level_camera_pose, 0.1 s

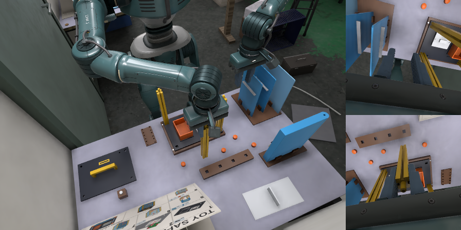R 45 542 319, 2 100 -1, -93 1 -36, 20. L 196 545 520, 0 100 -1, -93 0 -36, 32. Base. Camera 768, -8 81 58, 100 10 0
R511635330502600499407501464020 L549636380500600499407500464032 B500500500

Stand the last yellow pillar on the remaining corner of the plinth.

R498634337501600500407501464000
